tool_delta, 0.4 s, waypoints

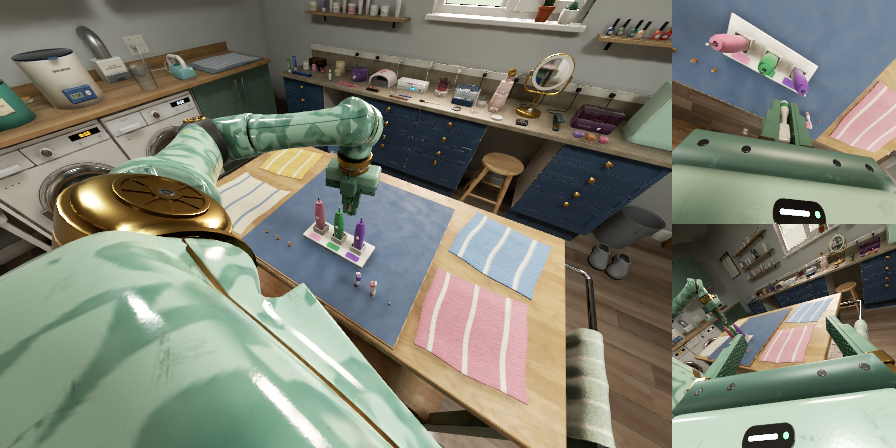R 421 354 -152, 7 4 100, 97 22 -8, 110. L 36 393 397, -1 100 -1, 95 1 -32, 12. Base. Camera 601, 0 75 66, 100 0 0

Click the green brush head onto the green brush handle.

R500500501 L524463503500500530488 B500500500
